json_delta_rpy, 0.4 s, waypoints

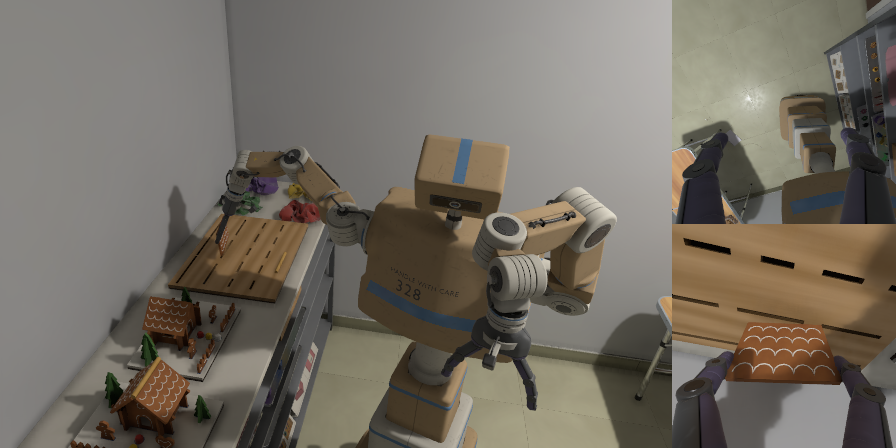R -122 -840 124, 11 -35 -93, 90 44 -6, 113, tips 0 -65 147, 0 64 148. L 398 187 401, 0 0 -100, 0 -100 0, 126, tips 0 75 146, 0 -74 147. Base. Camera 1082 227 1094, -76 -39 -51, -47 88 3

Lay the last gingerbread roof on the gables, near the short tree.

{"right": {"position": {"x": 111.3, "y": 37.7, "z": 22.9}, "rotation": {"roll": 8.3, "pitch": 10.1, "yaw": 22.7}, "grip": 0.78, "thumb": {"thumb_x": 0.0, "thumb_y": 11.9, "thumb_z": 2.7}, "index": {"index_x": 0.0, "index_y": -19.3, "index_z": 2.9}}, "left": {"position": {"x": 0.6, "y": -0.2, "z": -0.1}}, "base": {"forward": 0.2, "left": 0.1, "turn_left": 0.0}}
